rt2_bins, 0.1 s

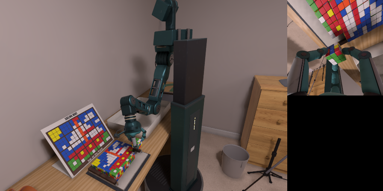R -49 391 898, 5 -21 -98, 74 -64 17, 45, tips 0 -31 151, 26 15 152, -27 16 152. Base. Camera -584 768 1443, 71 -60 -38, -66 -75 -7

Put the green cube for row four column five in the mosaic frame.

0 128 128 126 128 128 128 203 128 128 128 128 128 128 128 128 128 128 128 128
